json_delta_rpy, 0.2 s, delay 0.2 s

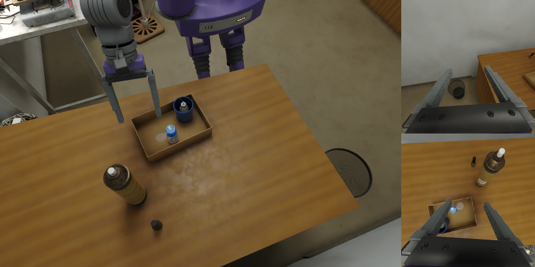R 471 -434 224, 42 -7 -90, -17 -99 0, 80. L 349 257 401, 87 -14 -47, -12 -99 6, 80. Camera 820 -400 733, -43 15 -89, 35 94 -1

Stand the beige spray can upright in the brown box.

{"right": {"position": {"x": 20.5, "y": -23.1, "z": 8.7}, "rotation": {"roll": 0.1, "pitch": -0.2, "yaw": -2.2}}}
